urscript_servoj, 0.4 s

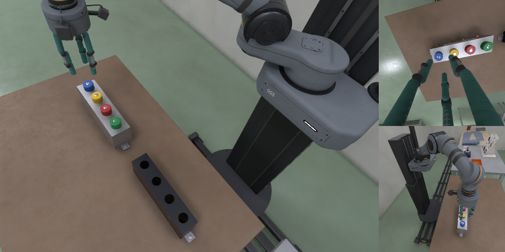R joints 58 -16 56 59 -22 76 -94, 502 -458 192, 0 0 -100, -51 86 0, 52. Torso joints 844. Base. Camera 646 152 726, -43 -39 -82, -78 61 12
servoj([1.0201, -0.2858, 0.9716, 1.0369, -0.3764, 1.3324, -1.6385])
rq_move(152)
set_torso([0.844])
set_base([0.000, 0.000, 0.0000])

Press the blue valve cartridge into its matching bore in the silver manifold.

servoj([1.0271, -0.3165, 0.9031, 1.0566, -0.4035, 1.4048, -1.6394])
set_torso([0.845])
